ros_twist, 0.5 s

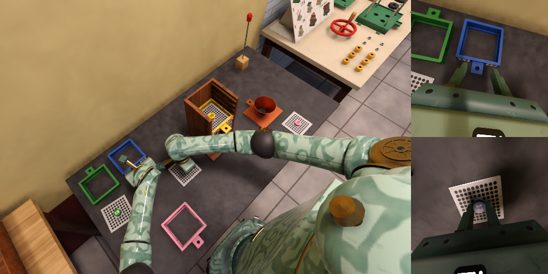R 514 -13 21, -1 0 -100, 100 0 -1, 26. L 638 127 60, 64 0 -77, -1 -100 0, 54. Base. Camera 216 133 895, 35 -32 -88, -69 -72 -1

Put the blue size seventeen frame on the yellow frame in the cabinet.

right_twist: {linear: {x: -0.015, y: -0.001, z: 0.057}, angular: {x: 0.00, y: 0.00, z: 0.00}}
right_gripper: {position: 0.013}
left_twist: {linear: {x: 0.000, y: 0.000, z: 0.000}, angular: {x: 0.00, y: 0.00, z: 0.00}}
left_gripper: {position: 0.054}
cmd_vel: {linear: {x: 0.000, y: 0.000}, angular: {z: 0.000}}
